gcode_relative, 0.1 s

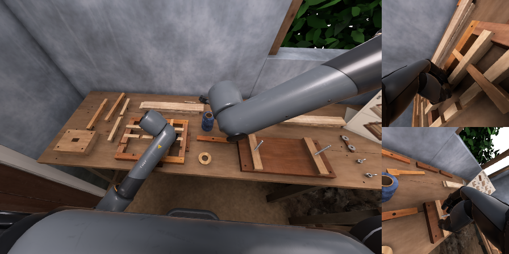R 423 -153 162, -15 -13 -98, 65 -76 1, 26, tips 17 26 123, 25 68 124, 6 68 125, -13 40 67. L 503 215 30, 0 40 -92, -100 1 0, 11, tips 17 -32 123, 25 -60 124, 6 -60 124, -13 -42 57. Base. Head 4 54. Camera 123 5 582, 59 4 -81, 7 -100 0

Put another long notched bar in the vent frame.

T2 G91 G1 X-0.6 Y0.3 Z-0.8 A0.0 B0.0 C0.0 S0.0
